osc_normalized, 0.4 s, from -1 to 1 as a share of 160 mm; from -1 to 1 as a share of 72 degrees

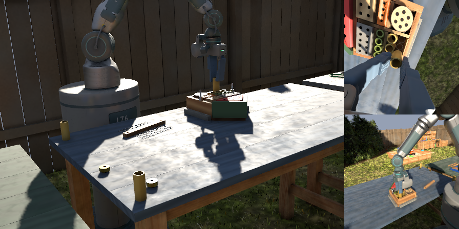R 372 336 885, -1 0 -100, -98 21 1, 26. Base. Camera 1367 -916 1191, -68 68 -28, 71 70 -5

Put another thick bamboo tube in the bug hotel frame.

[0.003, 0.023, -0.047, 0.000, 0.000, 0.000, 1.00, 0.000, 0.000, 0.000]
